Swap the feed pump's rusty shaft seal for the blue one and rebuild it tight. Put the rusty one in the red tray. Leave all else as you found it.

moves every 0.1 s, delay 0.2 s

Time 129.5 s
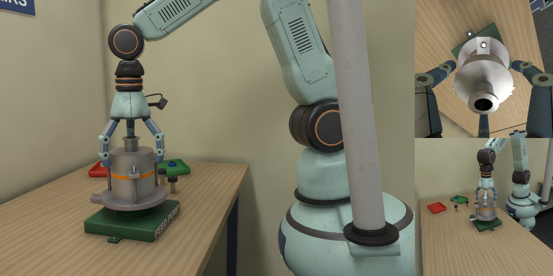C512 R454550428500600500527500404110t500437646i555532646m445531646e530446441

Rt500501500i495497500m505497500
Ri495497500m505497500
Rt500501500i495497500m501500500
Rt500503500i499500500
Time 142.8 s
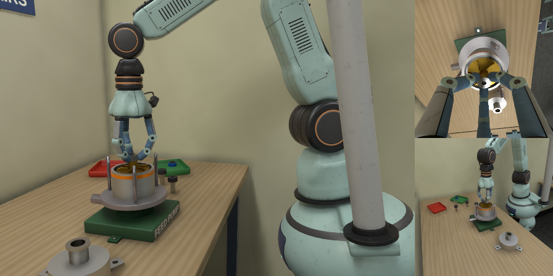C512 R454550429500600500565500424018t500484647i515508646m485509647e531446441

R501498500500458499500t500499500i501500500m499500500
R500499499500473499500t500497500i503501500m498502500
R500499499500491500500t500496499i504502499m497503499
R501496500500514500500t500493499i506504499m494504499
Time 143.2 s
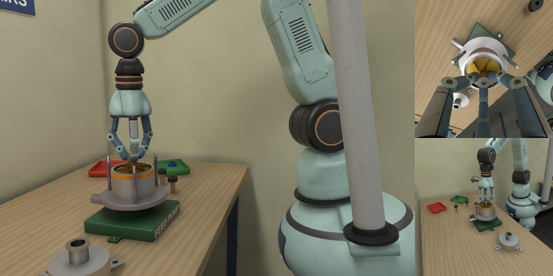C512 R454549428500600500600500490021t500482647i516509647m484509647e531446441

R501493500500533500500i505504500m495503500
R500495500500547500500t500497500i502502500
R500499500500555500500
R500500501500559500500
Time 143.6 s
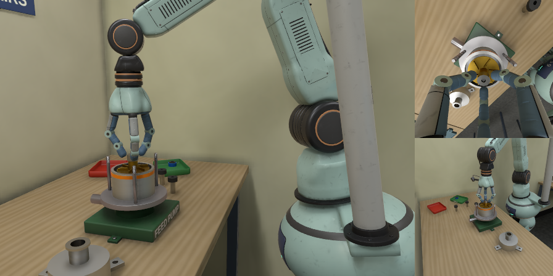C512 R454548428500600500597500475033t500475646i522512646m479512646e532446441

R500500500500559500500
R500500500500559500500
R500500500500559500500
R500500500501558500500
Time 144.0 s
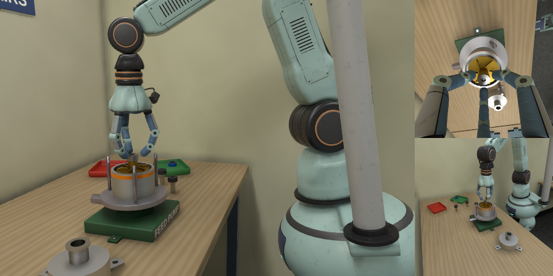C512 R454547428500600500544500410035t500474647i522513646m478513647e532446441

R500500500501558500500
R500500500500559500500
R500500500499560500500
R500500500500559500500
